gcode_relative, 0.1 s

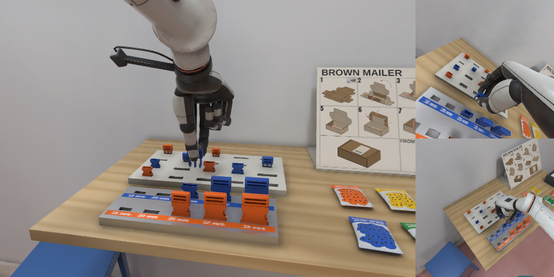R 591 -250 111, 6 -1 -100, 99 -12 6, 7, tips 21 52 176, 34 80 178, 9 79 178, -14 60 80, -31 60 72. Base. Camera 3 -318 318, 95 7 -30, 7 -100 -1

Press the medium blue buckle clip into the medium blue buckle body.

G91 G1 X-8.0 Y1.5 Z-3.5 A0.0 B0.0 C0.0 S0.0
